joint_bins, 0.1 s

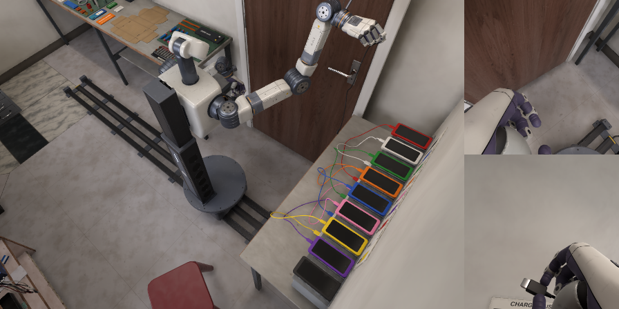R joints 94 20 -1 72 -69 -94 35, 506 -588 1386, 20 -69 -69, -29 -72 63, 5, tips 18 32 106, 18 60 108, 6 44 64, -10 43 57, -21 41 52. L joints 15 27 -27 126 52 -96 54, 365 63 782, -51 -44 -74, -86 21 46, 14, tips 17 -26 106, 17 -67 108, 7 -43 74, -10 -40 66, -21 -39 60. Torso joints 604. Base. Camera -444 -924 2104, 31 45 -84, 72 -69 -10

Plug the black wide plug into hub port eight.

125 131 131 141 130 126 117 3 128 128 128 128 128 128 128 128 128 128 128 128 128 128 128 128 128 128 128 128 128 128 39 128 128 128 128 128 128 128 128 128 128 128 128 128 128 128 128 128 128 128
